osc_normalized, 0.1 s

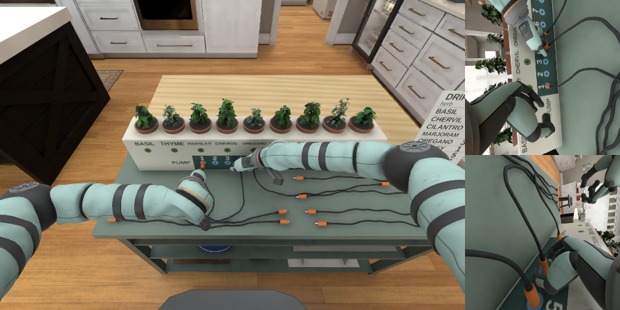R 564 -30 820, 53 6 -84, -11 99 0, 0, tips 16 31 89, 15 50 91, 5 38 52. L 444 133 897, 29 57 -77, -89 45 0, 8, tips 14 -25 90, 15 -54 91, 5 -37 62. Base. Head 0 45. Camera 116 0 1412, 65 0 -76, 0 -100 0

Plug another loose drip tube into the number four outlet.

[0.001, 0.001, -0.002, 0.000, 0.000, 0.000, 1.00, 0.003, 0.011, -0.007, 0.005, -0.009, -0.007, 0.000, 0.000, 0.000, 0.000, 0.000, 0.000, 0.000, 0.000, 0.000, 0.81, 0.000, 0.000, 0.000, 0.000, 0.000, 0.000, 0.000, 0.000, 0.000, 0.000, 0.000, 0.000, 0.000, 0.000]
